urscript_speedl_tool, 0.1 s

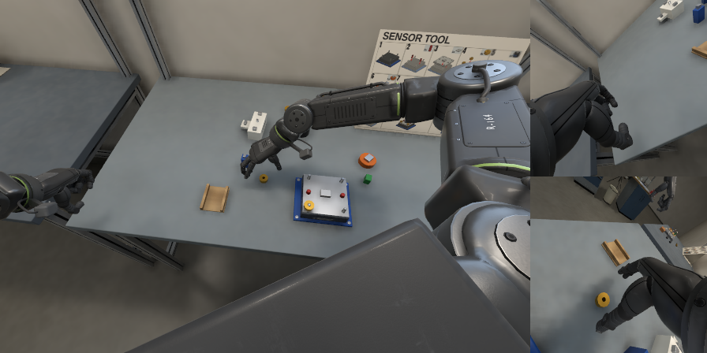R -7 530 359, 1 100 0, -97 1 -23, 81, tips 13 -10 103, 20 89 104, 5 89 105, -9 34 58, -18 32 52. L -406 452 234, 0 100 0, -1 0 -100, 20, tips 14 -17 90, 14 -62 92, 5 -36 62, -9 -34 55, -18 -32 50. Base. Head -23 57. Camera 584, 0 84 54, 100 0 0

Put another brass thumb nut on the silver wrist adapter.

speedl(in_tool([0.000, 0.000, 0.000, 0.00, 0.00, 0.00]), a=5) # right
rq_move(0) # right
set_thumb([0.000, 0.013, 0.011]) # right
set_index([0.000, 0.000, 0.000]) # right
set_middle([0.000, 0.000, 0.000]) # right
set_ring([0.008, 0.005, -0.027]) # right
set_little([0.000, 0.000, 0.000]) # right
speedl(in_tool([0.000, 0.000, 0.000, 0.00, 0.00, 0.00]), a=5) # left
rq_move(191) # left
set_thumb([0.000, 0.000, 0.000]) # left
set_index([0.000, 0.000, 0.000]) # left
set_middle([0.000, 0.000, 0.000]) # left
set_ring([0.000, 0.000, 0.000]) # left
set_little([0.000, 0.000, 0.000]) # left
set_base([0.000, 0.000, 0.00])
set_head([0.00, 0.00])
